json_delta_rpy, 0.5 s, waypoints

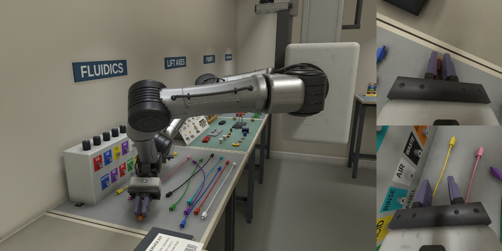R 585 -78 53, 32 -76 -57, -92 -39 0, 36. L 463 329 37, -21 79 -58, 97 26 0, 13. Base. Camera 52 976 494, 35 -90 -25, -93 -36 -2

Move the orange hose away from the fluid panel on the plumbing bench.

{"right": {"position": {"x": -1.1, "y": 35.5, "z": -0.4}, "rotation": {"roll": 0.0, "pitch": -0.4, "yaw": 0.0}}, "left": {"position": {"x": -8.9, "y": 36.4, "z": 1.4}, "rotation": {"roll": 0.1, "pitch": 0.0, "yaw": 0.0}, "grip": 0.00}, "base": {"forward": 0.0, "left": -0.2, "turn_left": 0.0}}
